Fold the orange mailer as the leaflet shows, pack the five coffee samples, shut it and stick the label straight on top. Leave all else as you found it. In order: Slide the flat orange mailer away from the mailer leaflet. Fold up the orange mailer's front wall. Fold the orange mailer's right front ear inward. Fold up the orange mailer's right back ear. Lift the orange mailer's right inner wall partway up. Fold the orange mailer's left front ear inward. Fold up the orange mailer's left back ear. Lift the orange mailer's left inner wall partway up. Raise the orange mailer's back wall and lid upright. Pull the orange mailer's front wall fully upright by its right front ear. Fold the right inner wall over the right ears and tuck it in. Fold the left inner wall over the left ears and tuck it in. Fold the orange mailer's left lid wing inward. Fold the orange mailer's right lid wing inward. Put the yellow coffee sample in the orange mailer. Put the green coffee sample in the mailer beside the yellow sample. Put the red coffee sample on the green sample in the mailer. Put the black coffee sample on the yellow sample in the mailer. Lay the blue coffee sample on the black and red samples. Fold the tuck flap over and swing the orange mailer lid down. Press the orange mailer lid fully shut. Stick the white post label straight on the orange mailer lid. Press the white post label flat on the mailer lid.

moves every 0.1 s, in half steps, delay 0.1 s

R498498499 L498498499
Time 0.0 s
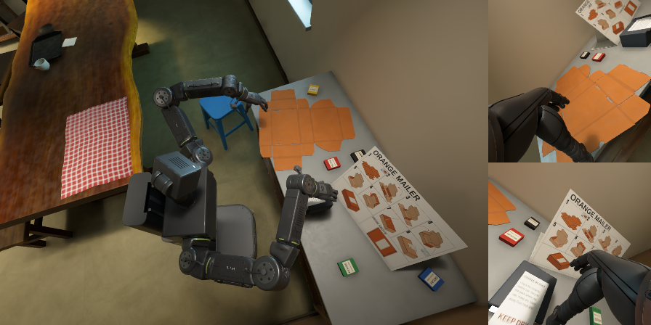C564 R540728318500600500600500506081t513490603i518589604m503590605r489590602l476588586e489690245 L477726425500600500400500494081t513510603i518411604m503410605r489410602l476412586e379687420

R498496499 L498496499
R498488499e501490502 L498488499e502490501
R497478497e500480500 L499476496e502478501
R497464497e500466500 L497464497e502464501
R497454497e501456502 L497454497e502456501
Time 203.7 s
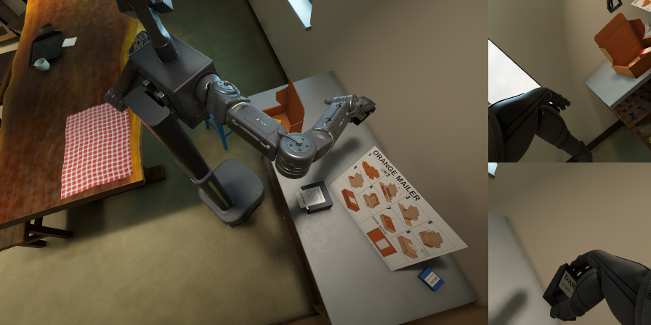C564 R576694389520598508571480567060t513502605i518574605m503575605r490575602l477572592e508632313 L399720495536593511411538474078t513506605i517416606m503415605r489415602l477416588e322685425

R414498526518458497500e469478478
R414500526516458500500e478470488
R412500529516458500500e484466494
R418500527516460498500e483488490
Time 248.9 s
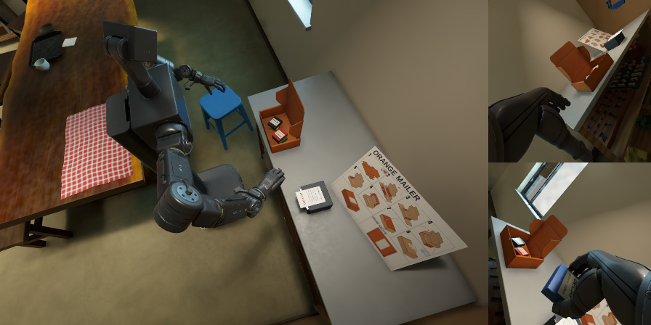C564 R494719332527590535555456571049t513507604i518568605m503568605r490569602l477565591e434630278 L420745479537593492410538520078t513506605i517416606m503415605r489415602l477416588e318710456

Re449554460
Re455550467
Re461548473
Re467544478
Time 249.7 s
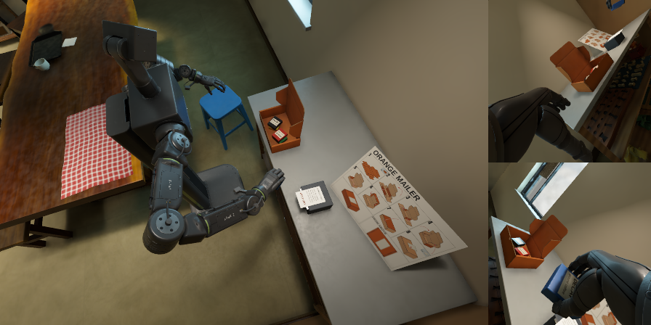C564 R494719332527590535555456571049t513507604i518568605m503568605r490569602l477565591e421645269 L419745479537593492410538520078t513506605i517416606m503415605r489415602l477416588e318709456

R499500502
hold
hold
hold
R500518537497502503500 L520478521499502498500
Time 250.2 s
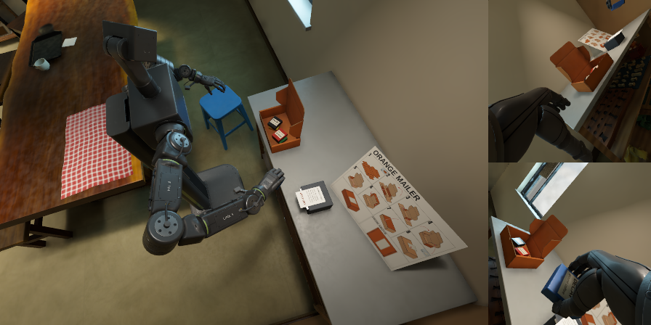C564 R494719332527590535555456571049t513507604i518568605m503568605r490569602l477565591e421645269 L419745479537593492410538520078t513506605i517416606m503415605r489415602l477416588e318709456

R502536574493502506500 L542454540499504496500
R506550602491502507500 L559438556498506494500
R506552610491502507500 L565434561498508494500
R506552610491504507500t501524497i499489499 L565434561498508494500
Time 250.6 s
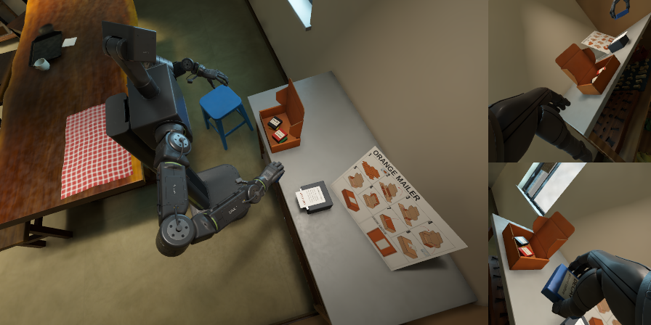C564 R495726346524592531557461572049t513507604i519568605m503568605r490569602l477565591e429657268 L428736487539592490411540523078t513506605i517416606m503415605r489415602l477416588e324712469

R504550609490504507500 L562434559498508494500
R503548607490504507500 L560434558498506494500
R503550607491502507500 L557436555500506494500
R503550607491502507500 L540454539
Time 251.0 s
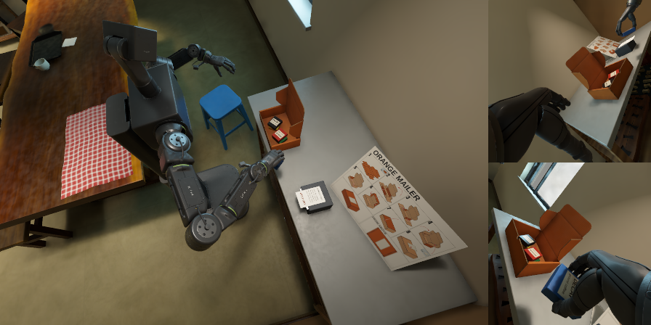C564 R496736365520595525561468573049t513507605i518569605m503569605r490569602l477565591e445672274 L439725497541590487414543526078t513506605i517416606m503415605r489415602l477416588e335711485

R503550607491504507500 L520476519
R499546608491506507500
R498540611491508507500
R494528614493510504500
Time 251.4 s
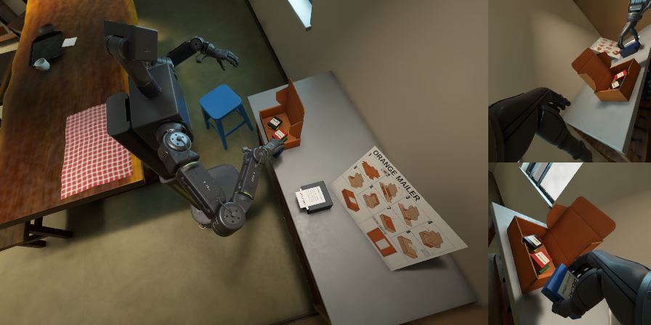C564 R496744384516597519564475573049t513507605i518569605m503569605r490569602l477565591e459687288 L442722500542590487414544527078t513506605i517416606m503415605r489415602l477416588e337710489

R491516617493514504500
R490508619495516504500e557560615
R488504620495518505500e551552623
R488502620495518505500e542546629
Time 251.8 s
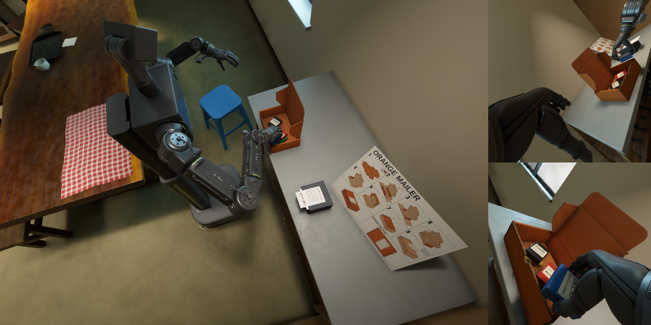C564 R495747405514598514571480568049t513507605i518569605m503569605r490569602l477565591e469698308 L442722500542590487414544527078t513506605i517416606m503415605r489415602l477416588e337710488

R491506615495516505500e532542628
R508522589493512506500e521530606
R529544560492506508500e512518580
R541556536493502510500e505510557
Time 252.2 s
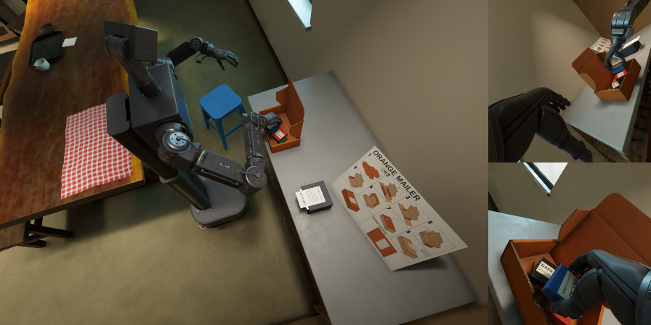C564 R496751422511599508577486562049t513507605i518569605m503569605r490569602l477565591e474704327 L442722500542590487414544527078t513506605i517416606m503415605r489415602l477416588e337710488

R540560524494500508500e502508545 L499498496
R526550511497500505500
R511538503
hold
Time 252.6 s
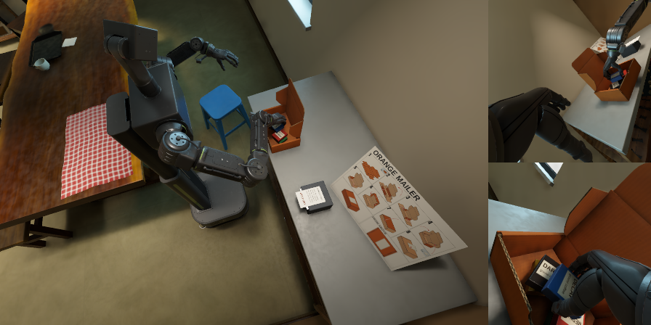C564 R501760426507600505577491563049t513507605i518569605m503569605r490569602l477565591e474705333 L442722500542590487414544527078t513506605i517416606m503415605r489415602l477416588e337710488

R499508496
hold
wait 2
Rr501496499
R499498496 L499498496
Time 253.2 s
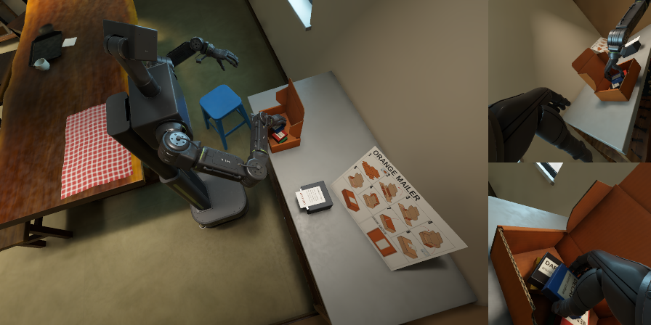C564 R501761425507600506577491563049t513507605i518569605m503569605r490569602l477565591e473706333 L442722500542590487414544527078t513506605i517416606m503415605r489415602l477416588e337710488

R500498494 L496498495
hold
hold
L499498496
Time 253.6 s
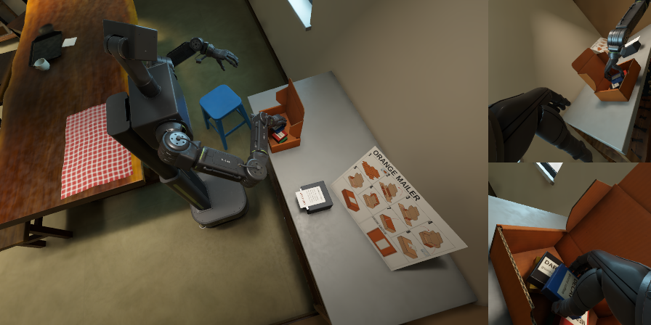C564 R501761425507600506577491563049t513507605i518569605m503568605r490568602l477565591e473706333 L441722500542590487414544527078t513506605i517416606m503415605r489415602l477416588e337710488

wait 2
Rt500513499i500494499m500496499r500498500
Rt500501500i500499500m500499500r500499500
Rt500499500i500501500m500501500r500501500l500501500
Rt500499500i500502500m500502500r500502500l500502500
